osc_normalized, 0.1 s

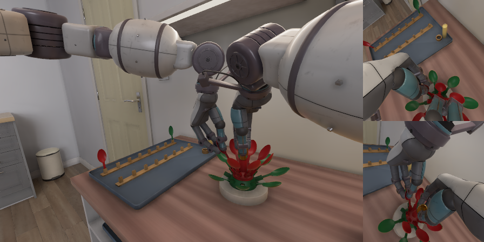R 784 52 138, 1 1 -100, 91 42 1, 17, tips 21 38 153, 33 75 154, 9 77 154. L 782 123 122, 4 -49 -87, -1 -87 49, 0, tips 21 -50 152, 34 -62 154, 8 -63 154. Base. Camera 348 -147 323, 70 68 -23, 68 -73 -7

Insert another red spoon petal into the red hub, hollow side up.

[0.000, 0.000, 0.000, 0.000, 0.000, 0.000, 0.97, 0.000, 0.000, 0.000, 0.000, 0.000, 0.000, 0.000, 0.000, 0.000, -0.006, -0.011, -0.004, 0.000, 0.000, 0.000, 1.00, 0.000, 0.000, 0.000, 0.000, -0.006, 0.003, 0.000, 0.000, 0.000, 0.000, 0.000, 0.000]
